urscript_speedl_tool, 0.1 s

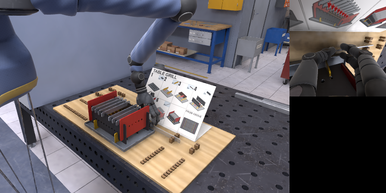R 50 676 1061, 30 91 -29, 66 -42 -62, 12, tips 0 -18 177, 15 16 179, -15 17 178. Base. Camera 725, 1 44 90, 100 -2 0

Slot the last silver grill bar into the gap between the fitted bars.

speedl(in_tool([-0.002, 0.038, -0.087, 0.00, 0.00, 0.00]), a=5)
rq_move(235)
set_thumb([0.000, 0.000, 0.000])
set_index([0.000, 0.000, 0.000])
set_middle([0.000, 0.000, 0.000])
set_base([0.000, 0.000, 0.00])
